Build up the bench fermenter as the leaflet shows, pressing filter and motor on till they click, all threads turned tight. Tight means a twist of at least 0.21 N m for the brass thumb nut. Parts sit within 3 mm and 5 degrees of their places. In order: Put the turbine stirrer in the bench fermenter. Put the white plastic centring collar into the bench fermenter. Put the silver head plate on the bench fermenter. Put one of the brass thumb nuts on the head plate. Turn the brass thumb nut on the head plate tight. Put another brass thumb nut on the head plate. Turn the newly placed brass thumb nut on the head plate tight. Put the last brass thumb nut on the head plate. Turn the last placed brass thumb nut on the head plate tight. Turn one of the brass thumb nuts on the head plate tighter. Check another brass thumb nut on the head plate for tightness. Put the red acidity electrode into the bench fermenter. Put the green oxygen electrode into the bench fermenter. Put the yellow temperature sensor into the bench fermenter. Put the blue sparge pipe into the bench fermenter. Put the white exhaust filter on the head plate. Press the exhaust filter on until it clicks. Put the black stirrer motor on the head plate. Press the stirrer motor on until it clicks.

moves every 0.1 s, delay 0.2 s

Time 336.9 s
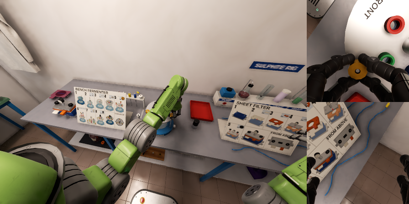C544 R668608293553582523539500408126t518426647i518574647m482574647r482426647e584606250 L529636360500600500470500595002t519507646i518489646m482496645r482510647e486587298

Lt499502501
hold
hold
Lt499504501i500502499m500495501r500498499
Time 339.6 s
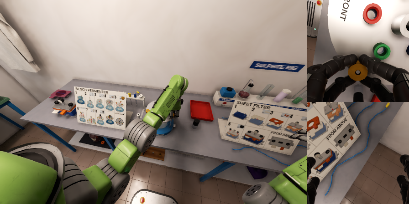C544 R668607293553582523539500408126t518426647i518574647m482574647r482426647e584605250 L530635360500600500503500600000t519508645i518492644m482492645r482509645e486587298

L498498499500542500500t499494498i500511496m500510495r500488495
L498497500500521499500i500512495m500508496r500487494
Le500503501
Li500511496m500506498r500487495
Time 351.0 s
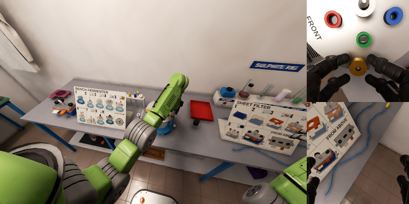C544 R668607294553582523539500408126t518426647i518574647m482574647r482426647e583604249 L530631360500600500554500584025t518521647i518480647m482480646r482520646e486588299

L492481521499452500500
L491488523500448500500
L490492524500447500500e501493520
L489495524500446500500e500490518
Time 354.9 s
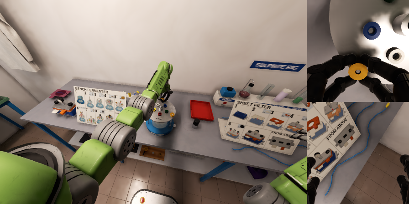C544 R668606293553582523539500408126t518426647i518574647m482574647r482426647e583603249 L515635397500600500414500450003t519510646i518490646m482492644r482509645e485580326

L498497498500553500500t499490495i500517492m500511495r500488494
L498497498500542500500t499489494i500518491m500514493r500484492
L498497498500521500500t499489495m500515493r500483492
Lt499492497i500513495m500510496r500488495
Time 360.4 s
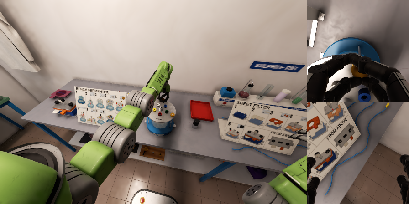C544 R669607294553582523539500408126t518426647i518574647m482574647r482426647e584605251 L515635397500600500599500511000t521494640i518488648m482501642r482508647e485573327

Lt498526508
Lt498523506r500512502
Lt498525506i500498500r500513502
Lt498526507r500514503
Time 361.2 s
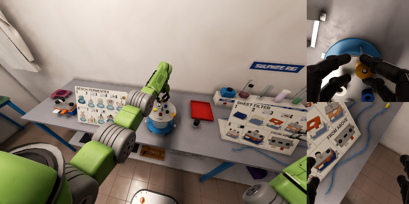C544 R669606294553582523539500408126t518426647i518574647m482574647r482426647e585605251 L515635398500600500599500511012t520510643i518481647m482481647r482515645e486573327

Lt496533506
Lt496534506r500514503
Lt495537505i500498500m500497500r500516502
Lt495540504i500496500m500496500r500518502
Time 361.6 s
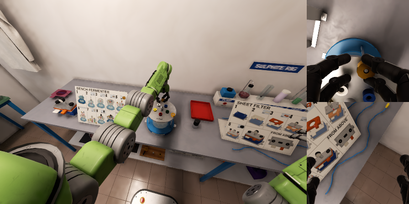C544 R669606294553582523539500408126t518426647i518574647m482574647r482426647e586605251 L514635398500600500599500511015t520513644i518481647m482481647r482518646e486573327

Lt495541504
Li500498500r500518502
Lt494539504
Lt494539503r500516501
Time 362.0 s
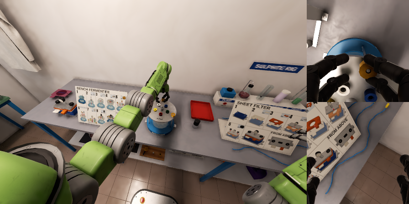C544 R669606294553582523539500408126t518426647i518574647m482574647r482426647e586605251 L514634398500600500599500512022t519516644i518478647m482478647r482521646e486573327

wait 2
L514492500r500516502
L515484500500497499500t493539503r500516502e504494499
L516483500500478499500t493538503
L517483501502458499500
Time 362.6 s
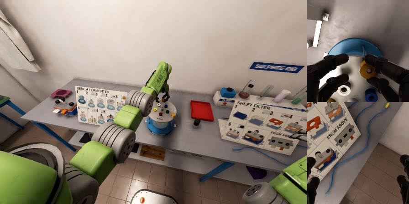C544 R670606294553582523539500408126t518426647i518574647m482574647r482426647e587605251 L513634398499600500599501512024t519518645i518478647m482478647r482524646e486573327

L512488499502447500500t496519501r500506501
L501500496500444500500t503479500r500491499
L495500498500444499500t505471499r500487499
L493499498500444499500t504476498
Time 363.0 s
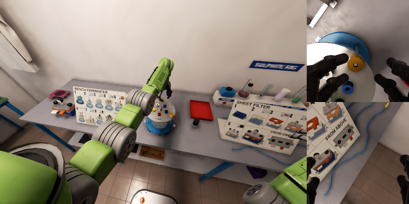C544 R668607293552582522539500408126t518426647i518574647m482574647r482426647e583604250 L515629397499600500581501559060t513553648i518478647m482477647r482536648e484573326

L495500498500444499500t502489498r500494499
L499500498500445500500t501496499
L501499497500445500500
L501499497500445500500
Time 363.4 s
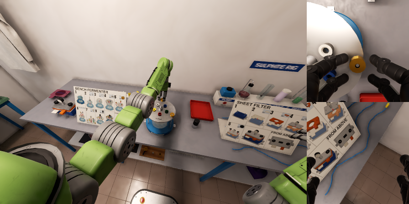C544 R668606293553582523539500408126t518426647i518574647m482574647r482426647e585604250 L515629397501600500502500600030t518523647i518478647m482477647r482524647e486577326

L499500498499445500500
L497500498499448500500
L497503498500467500500
L498508498500487500500
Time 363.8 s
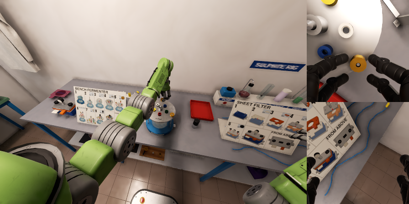C544 R668606293553582523539500408126t518426647i518574647m482574647r482426647e583604250 L515629397500600500437500577029t518523647i518478647m482477647r482523647e485578326

L499511498500498500500
L499510498
L498506498
hold
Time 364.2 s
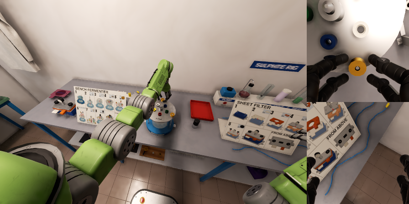C544 R668606293553582523539500408126t518426647i518574647m482574647r482426647e584604250 L516633397500600500416500555029t518523647i518478647m482477647r482523647e485579326

hold
hold
Lt500495500i500505500m500506500r500495500
hold
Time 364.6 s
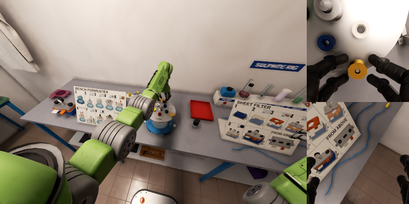C544 R668606293553582523539500408126t518426647i518574647m482574647r482426647e584604250 L515634397500600500417500555029t518523647i518478647m482477647r482523647e485580326

Lt500495500i500505500r500495500
Lt500495500i500505500m500506500r500495500
Lt500495500i500505500m500506500r500495500
Lt500495500i500505500m500506500r500495500
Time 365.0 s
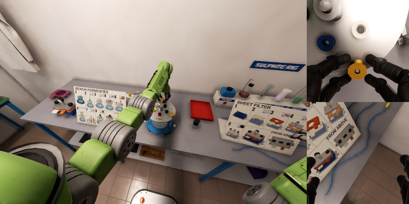C544 R668606293553582523539500408126t518426647i518574647m482574647r482426647e584604250 L515634397500600500417500555020t518518647i518482647m482483647r482519647e485580326

Lt500495500i500505500r500495500
Lt500497499i500505498m500505498r500495498
Lt500491496i500514494m500515493r500487494
Lt500488494i500517492m500519491r500484492
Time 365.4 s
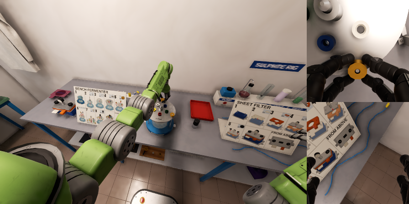C544 R668606293553582523539500408126t518426647i518574647m482574647r482426647e584604250 L515634397500600500417500555009t518512647i518487647m482488647r482513647e485580326

L498499498500512500500
L498498498500533500500t500489494i500515492m500511494
L498498498501548500500t500489495i500517491m500514492r500485493
L498498498501553499500t499490495i500520490m500514492r500484492
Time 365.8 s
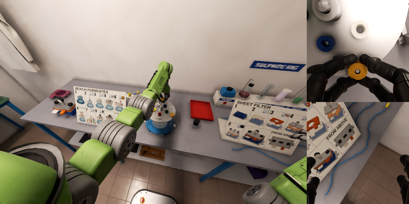C544 R668606293553582523539500408126t518426647i518574647m482574647r482426647e584604249 L515635397500600499420500560002t519509645i518491645m482495644r482508644e485580326

L498497497500542499500t499490495i500521490m500515492r500481491
L497497498500521500500t498493497i500519491m500514493r500482492
L497496499501506500500t498496498i500515493m500509495r500486494
Lt498500500i500512495m500505498r500489496
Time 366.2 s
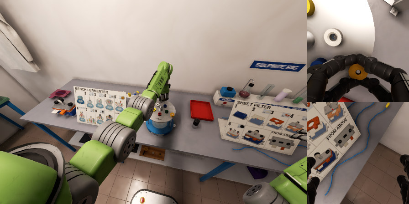C544 R668606293553582523539500408126t518426647i518574647m482574647r482426647e584604249 L515635397500600499475501597000t520502642i518493644m482501642r482507644e485580326

Lt498503501i500508497m500501499r500493497
Lt498504502i500505499m500498501r500496499
L498497499500512500500t498506503i500503500m500495502r500499500
L498497499500533500500i500502499m500494502r500500501
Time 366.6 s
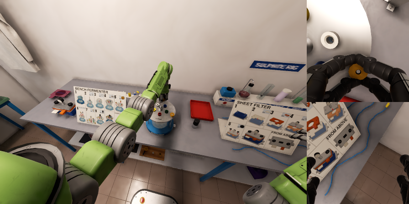C544 R668606293553582523539500408126t518426647i518574647m482574647r482426647e584604249 L515635397501600500480500598000t520502643i518492645m482501643r482508645e484580326

L498498499501548500500t499506502i500502499m500493502
L498498499501553500500t499507503i500502499m500492503r500499500
L497498498500543500500t498507503i500504499m500490504r500496499
L496499498500522500500r500496499
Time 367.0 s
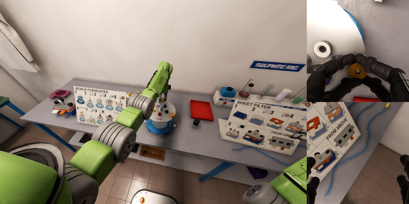C544 R668606293553582523539500408126t518426647i518574647m482574647r482426647e584604249 L516635397500600500529500596000t521503644i518488647m482502642r482512647e485578326

Lm500496503
Lm500497502r500498499
hold
L498500499500512500500
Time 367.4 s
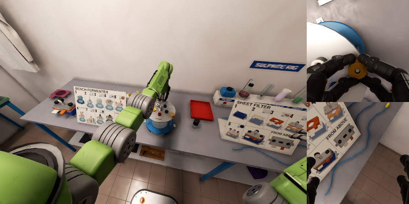C544 R668606293553582523539500408126t518426647i518574647m482574647r482426647e584604250 L515634397500600500555500583002t520507646i518489647m482497644r482510647e485577326

L497499499500533500500
L497499498500548500500
L497500498501553500500i500504499m500494502r500499500e499498499
L496500499501542499500
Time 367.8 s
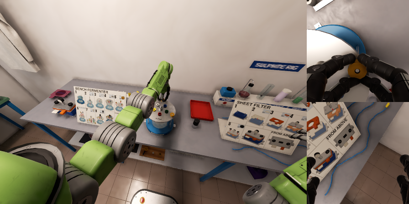C544 R668606293553582523539500408126t518426647i518574647m482574647r482426647e584604250 L516634397500600499572500570004t520508646i518488647m482499644r482510646e485576326

L496500499500522499500t499501501m500492503
Lt499501501m500496502
hold
hold
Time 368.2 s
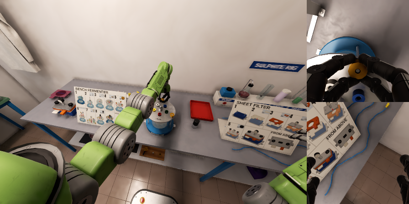C544 R668607293553582523539500408126t518426647i518574647m482574647r482426647e583605250 L515635397500600500598500520003t519508646i518489647m482497645r482511647e484576326

L498499499500521500500
L498500499500543500500
L498500499501553500500e501495500
L497499500501551500500e500501499
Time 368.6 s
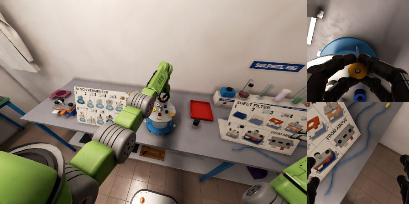C544 R668607293553582523539500408126t518426647i518574647m482574647r482426647e584605250 L516635397501600499600499499004t519508647i518488647m482498645r482511647e485574326

L497499501501532500500m500493502
L498500500500512500500t499499500m500497501
hold
hold
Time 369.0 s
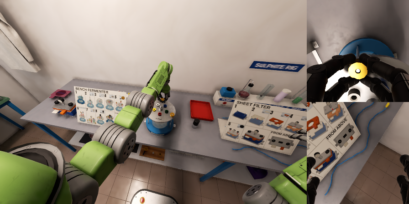C544 R668606294553582523539500408126t518426647i518574647m482574647r482426647e584604250 L515635397500600500584500445003t519509647i518490647m482497645r482511647e485574326

hold
Lt499503500i500499500m500494502r500501500
Lt499507500i500495500m500488502r500505500
Lt499510500i500492500m500485502r500508500
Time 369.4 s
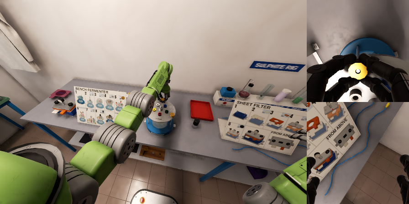C544 R668606293553582523539500408126t518426647i518574647m482574647r482426647e584605250 L515635397500600500583500445003t519508647i518489647m482497645r482511647e485574326

Lt499510500i500492500m500484502
Li500495500m500487501
Lt500502500m500495500
Lm500499500
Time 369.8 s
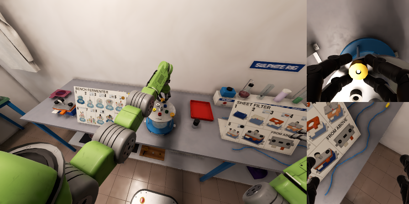C544 R668607293553582523539500408126t518426647i518574647m482574647r482426647e584605250 L515635397500600500583500445020t518518647i518482647m482483647r482518647e485574326

hold
hold
Lm500501500
hold
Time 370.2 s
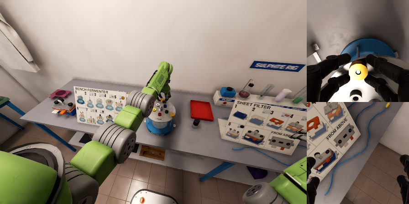C544 R668606293553582523539500408126t518426647i518574647m482574647r482426647e584605250 L515635397500600500583500445022t518519647i518481647m482480647r482519647e485574326

hold
L498489498t500502500i500498500m500498500r500502500
L497478497500497500500
L492471492500482500500
L486472486500466500500e493508492
L481479482500453500500
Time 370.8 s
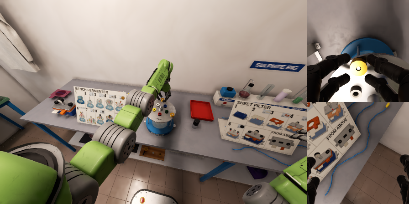C544 R668607293553582523539500408126t518426647i518574647m482574647r482426647e584605249 L515630397500600500584500446025t518521647i518480647m482480647r482520647e485572325

L479488481499447500500
L479495481499444500500
L480498481499444500500e488509486
L480500480499443500500
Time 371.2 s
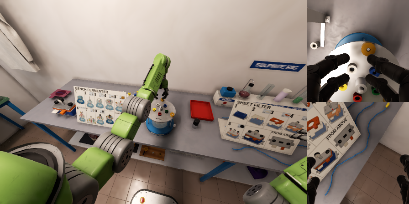C544 R668606293553582523539500408126t518426647i518574647m482574647r482426647e584604250 L509621391500600501600500505026t518521647i518479647m482479647r482521647e480577321

L480501479499444500500
L480505479498444500500
L481504480498444500500
L481506480499443500500
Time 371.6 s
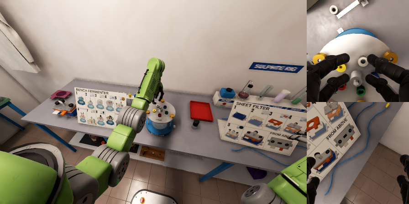C544 R668609293553582523539500408126t518426647i518574647m482574647r482426647e583606249 L501624383500600501565499576026t518521647i518479647m482479647r482521647e476586314

L482507480499443500500
L482509479499444500500
L483512480499446500500
L487517484499458500500
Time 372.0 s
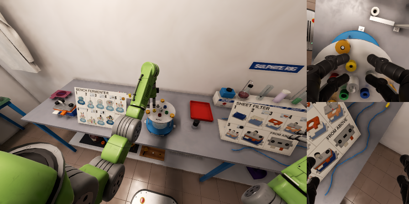C544 R669609293553582523539500408126t518426647i518574647m482574647r482426647e583606249 L493626374501600501478499598026t518521647i518479647m482479647r482521647e470593304

L491520490498473500500
L495520495498487500500
L498516498
L499509499500499500500
